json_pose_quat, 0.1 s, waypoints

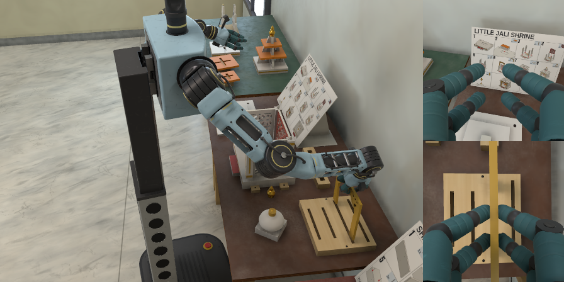R 550 -316 182, 12 42 -90, 98 -17 6, 1, tips 19 -8 130, 19 9 130, -19 9 130, -19 -8 130. L 410 448 396, 90 0 -44, 0 -100 0, 18, tips 19 17 131, 19 -17 131, -19 -17 131, -19 17 131. Base. Camera -150 -1196 1198, 19 76 -62, 96 -26 -3
{"right": {"position": [0.550, -0.316, 0.182], "rotation": [0.122, -0.742, -0.632, -0.187], "gripper": 0.001, "thumb": [0.019, -0.008, 0.130], "index": [0.019, 0.009, 0.130], "middle": [-0.019, 0.009, 0.130], "ring": [-0.019, -0.008, 0.130]}, "left": {"position": [0.410, 0.448, 0.396], "rotation": [0.001, 0.850, -0.001, 0.527], "gripper": 0.018, "thumb": [0.019, 0.017, 0.131], "index": [0.019, -0.017, 0.131], "middle": [-0.019, -0.017, 0.131], "ring": [-0.019, 0.017, 0.131]}, "base": [0.000, 0.000, 0.000]}

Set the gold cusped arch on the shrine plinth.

{"right": {"position": [0.530, -0.281, 0.259], "rotation": [0.124, -0.742, -0.632, -0.187], "gripper": 0.000, "thumb": [0.019, 0.010, 0.119], "index": [0.019, -0.022, 0.110], "middle": [-0.019, -0.022, 0.110], "ring": [-0.019, 0.023, 0.110]}, "left": {"position": [0.409, 0.448, 0.396], "rotation": [-0.002, 0.849, 0.002, 0.528], "thumb": [0.019, 0.016, 0.131]}, "base": [0.000, 0.000, 0.001]}
